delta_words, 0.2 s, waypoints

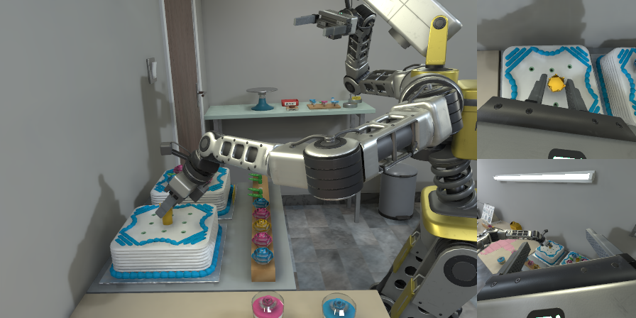R 206 -16 1121, -84 9 -53, -54 -27 80, 110. L -188 376 815, -63 74 22, 33 1 94, 37. Base. Camera 1344, -2 31 95, 100 5 0

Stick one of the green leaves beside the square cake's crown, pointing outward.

R right 0 L up 2 tipaway 0
